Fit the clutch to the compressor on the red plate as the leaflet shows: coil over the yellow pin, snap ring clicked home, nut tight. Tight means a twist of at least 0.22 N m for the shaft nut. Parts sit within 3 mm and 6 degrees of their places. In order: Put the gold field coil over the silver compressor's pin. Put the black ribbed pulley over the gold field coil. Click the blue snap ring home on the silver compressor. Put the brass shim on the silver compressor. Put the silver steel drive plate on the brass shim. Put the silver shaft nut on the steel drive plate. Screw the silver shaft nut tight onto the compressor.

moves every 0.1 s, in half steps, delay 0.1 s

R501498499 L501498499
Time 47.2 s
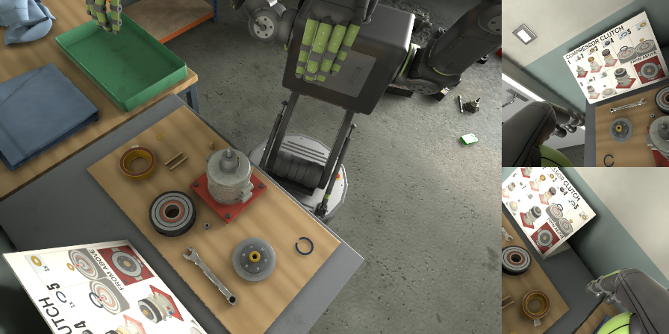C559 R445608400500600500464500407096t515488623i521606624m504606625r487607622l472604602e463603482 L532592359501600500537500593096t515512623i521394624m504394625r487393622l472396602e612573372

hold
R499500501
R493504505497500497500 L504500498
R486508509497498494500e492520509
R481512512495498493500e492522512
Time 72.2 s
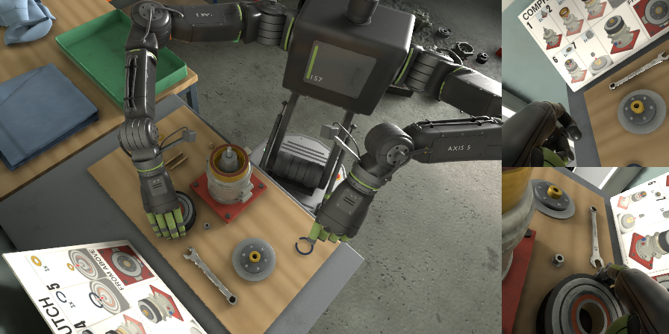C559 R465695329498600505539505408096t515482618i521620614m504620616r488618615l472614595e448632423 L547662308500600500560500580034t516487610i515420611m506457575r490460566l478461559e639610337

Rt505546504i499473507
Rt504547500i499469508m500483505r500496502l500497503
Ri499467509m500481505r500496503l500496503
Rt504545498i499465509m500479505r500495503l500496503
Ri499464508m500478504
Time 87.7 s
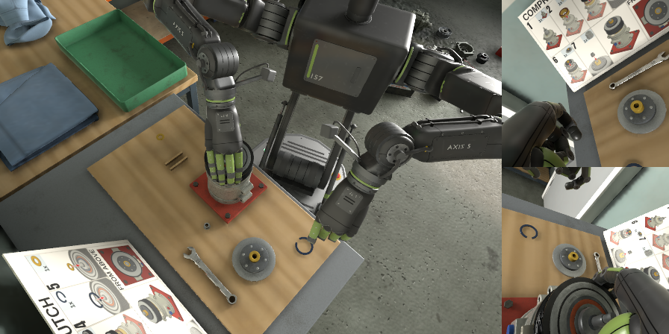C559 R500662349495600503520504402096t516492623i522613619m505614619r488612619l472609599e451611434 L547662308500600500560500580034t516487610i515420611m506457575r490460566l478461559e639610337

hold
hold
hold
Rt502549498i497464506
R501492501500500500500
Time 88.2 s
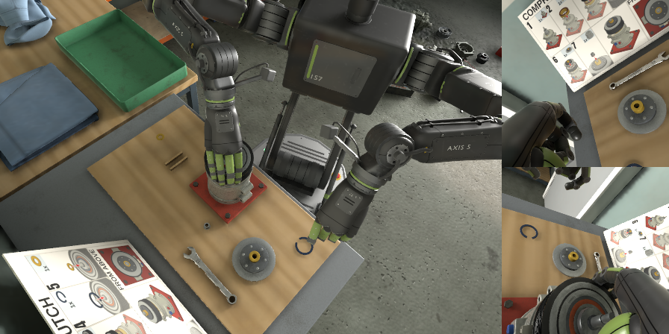C559 R499662349495600504520505402096t516492623i522613619m505614619r488612619l472609599e451611434 L547662308500600500560500580034t516487610i515420611m506457575r490460566l478461559e639610337

hold
hold
hold
hold
hold
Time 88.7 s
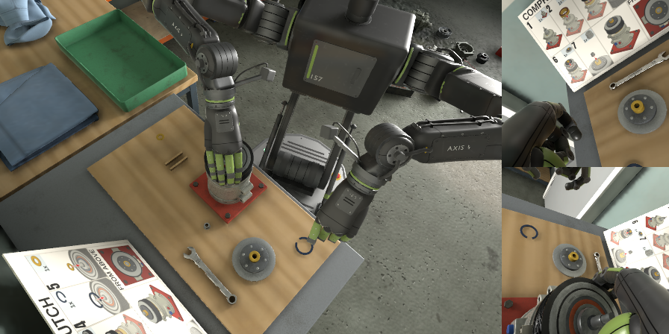C559 R499662349495600504520505402096t517492623i521613619m505614619r488612619l472609599e451611434 L547662308500600500560500580034t516487610i515420611m506457575r490460566l478461559e639610337

hold
hold
hold
R503498503t500530502i499482505m501493501 L501516501
R503500503501500501500t499500500i500500501m500500501 L501538501
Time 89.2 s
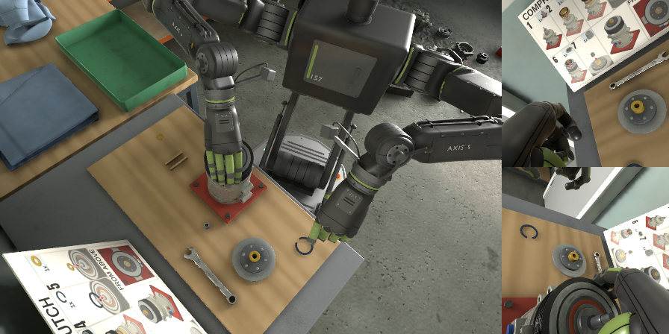C559 R499662349495600504520505402096t517492624i521613619m505614619r488612619l472609599e451611434 L547662308500600500560500580034t516487610i515420611m506457575r490460566l478461559e639610337

Rt500498499i500502499m500502499r500502499l500502498 L501558501
Rt500495498i500503497m500504497r500505497l500504497 L501570501
Rt500491496i500510491m500511491r500512491l499512490 L501578501e492530488
Rt499478486i500514488m500514489r500515488 L501582501e491532486
Rt500479487i500512491m500510493l499508492 L501576501e491534486
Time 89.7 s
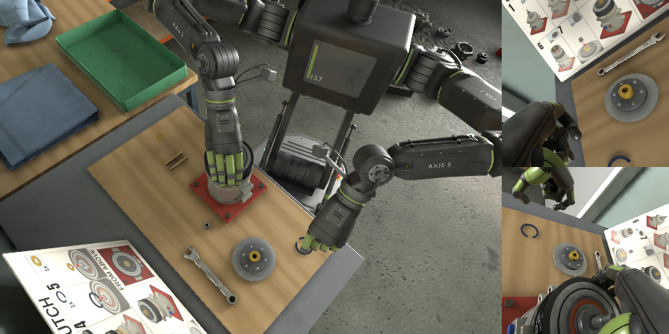C559 R500663349495600504520505402096t517484621i522621613m504622614r488620614l471617592e452611434 L547681308500600500560500580034t516487610i515420611m506457575r490460566l478461559e638616334

R501494501t498487489i500503498m500503498l499505495 L501562501e491530489
R496480504501502499500t499496495m500500501 L500546503
R488462510501504496500 L500528503
R466464529500510494500 L500512503
R444474544498516493500
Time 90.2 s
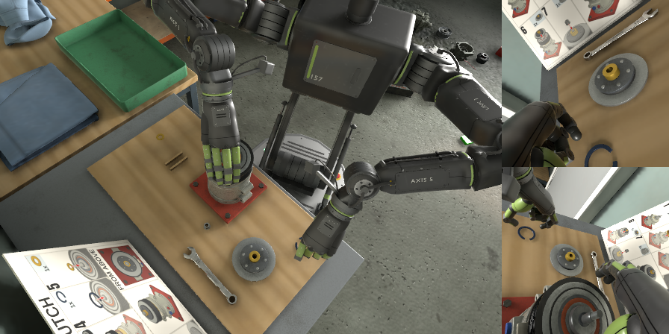C559 R497657351497600505518505402096t515466608i522627608m504629610r488629606l470623585e451610436 L547694308500600500560500580034t516487610i515420611m506457575r490460566l478461559e636623331

R430490556498518496500
R424504560499520499500e483546579
R422510562499522501500e487552580
R424512560499522501500e491562575 L503498500
R424516560499522501500
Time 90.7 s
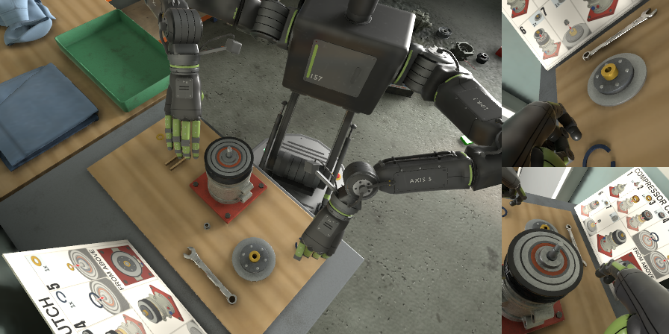C559 R477657366500600502499502400096t515466608i522627609m504629610r488629606l470623585e446622456 L547694308500600500560500580034t516487610i515420611m506457575r490460566l478461559e636624331

R424516560499520501500
R425514559499520501500
R426516557499520501500
R433514553499518501500
R443510545499516501500
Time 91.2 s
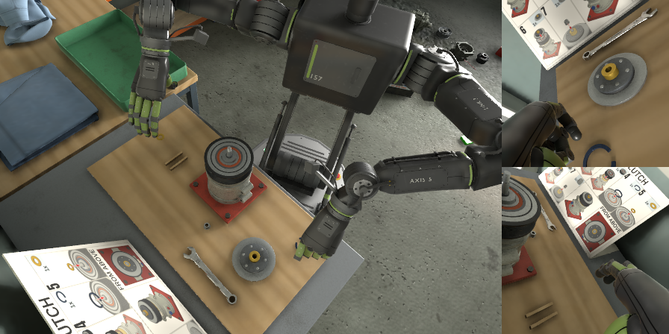C559 R456661381500600499480499402096t515466608i522627609m504629610r488629606l470623585e447642473 L547694308500600500560500580034t516487610i515420611m506457575r490460566l478461559e636624331

R459506533500512500500
R474504522501508501500
R488500510e503516506
hold
hold
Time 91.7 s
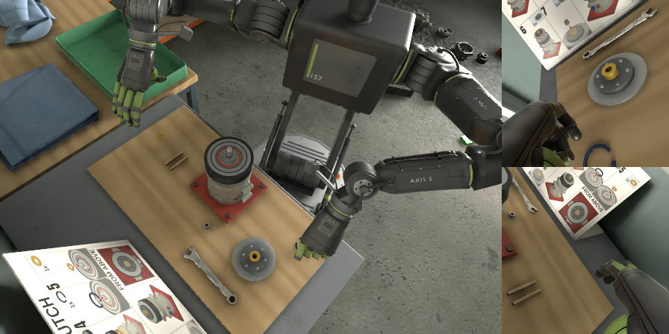C559 R447663388500600499471499404096t515466608i522627609m504629610r488629606l470623585e450651479 L547694308500600500560500580034t516487610i515420611m506457575r490460566l478461559e636624331

R504500501500502500500
hold
hold
hold
L501502501
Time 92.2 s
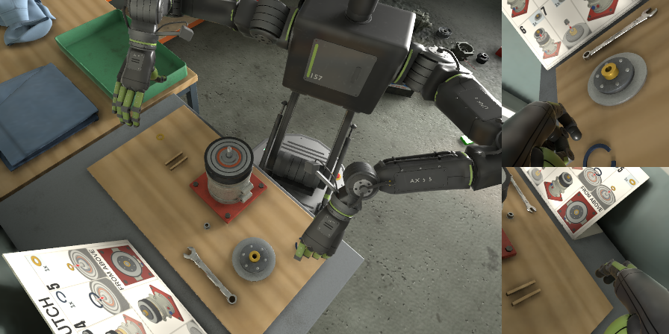C559 R447663388500600499470499404096t515466608i522627609m504629610r488629606l470623585e450651479 L547694308500600500560500580034t516487610i515420611m506457575r490460566l478461559e636624331

L500508503
L500510503
L501510501
L501510501
L501510501
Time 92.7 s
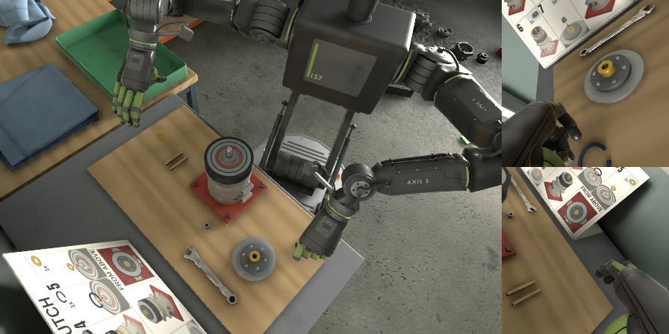C559 R447663388500600499471499404096t515466608i522627609m504629610r488629606l470623585e450651479 L546697308500600500560500580034t516487610i515420611m506457575r490460566l478461559e635625330

L501510501
L503510500
L503508500
L503510500
L501510501
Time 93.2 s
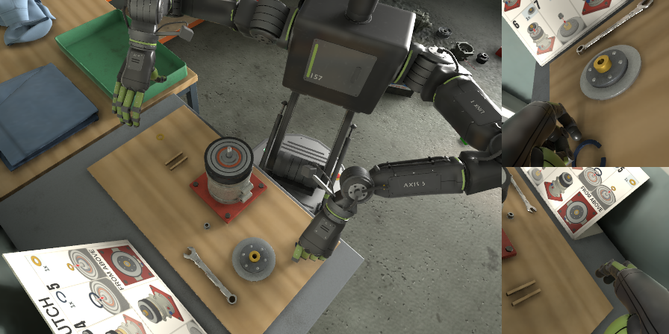C559 R447663388500600499471499404096t515466608i522627609m504629610r488629606l470623585e450651479 L546700308500600500560500580034t515487610i515420611m506457575r490460566l478461559e635627330

L503498500
L503496500
hold
hold
hold
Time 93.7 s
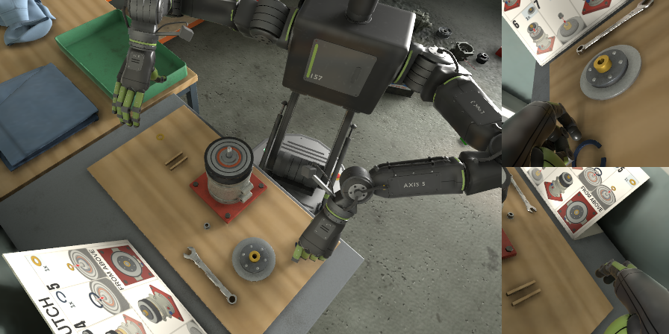C559 R447663388500600499471499404096t515466608i522627609m504629610r488629606l470623585e450651479 L546700308500600500560500580034t515487610i515419611m506457575r490460566l478461559e635627330

hold
L503502500
L503506500
L501498501
hold
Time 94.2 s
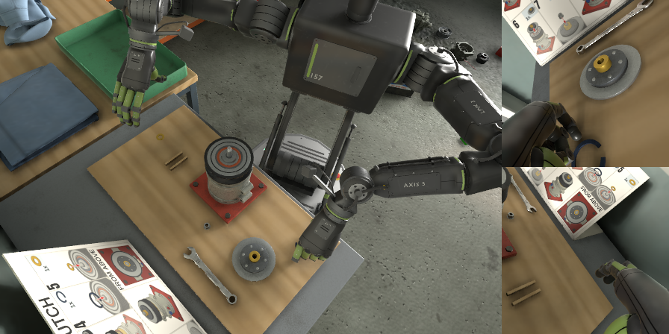C559 R447663388500600499471499404096t515466608i522627609m504629610r488629606l470623585e450651479 L546700308500600500560500580034t515487610i515419611m506457575r490460566l478461559e635627330

hold
hold
hold
L503498500
Lt501497497i501503497
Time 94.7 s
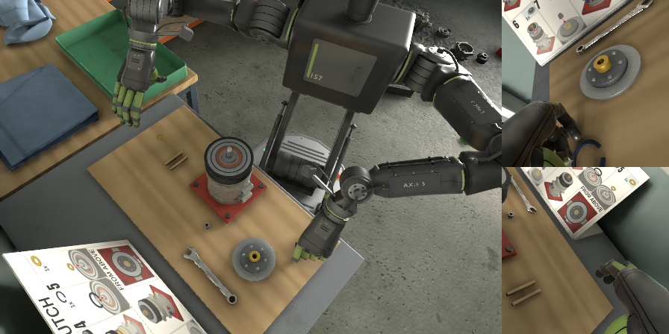C559 R447663388500600499471499404096t515466608i522627609m504629610r488629606l470623585e450651479 L546700308500600500560500580034t515487610i515419611m506457575r490460566l478461559e635627330

L503500500t501495496i501505497
L503502500501500501500
L501502501t500496498i500504499
L501502501t500495500i500505500
L501502501i500505500
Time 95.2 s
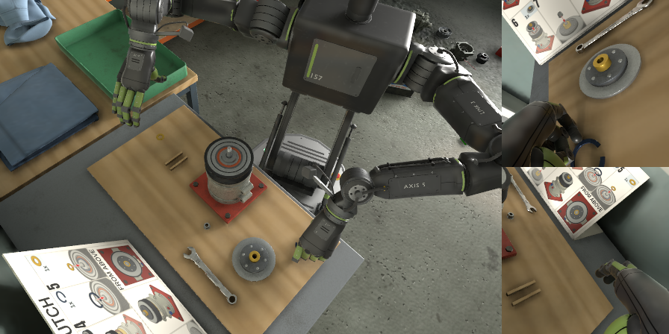C559 R447663388500600499471499404096t515466608i522627609m504629610r488629606l470623585e450651479 L546700308500600500560500580027t516482606i516424608m506457575r490460566l478461559e635628330

Lt500498500i500502500
L503502500i500503499m500500499
Lt500496499i501505498m500500497r500500497l501499498
hold
Lt500495499i501506498m500500497r500500497l501499497
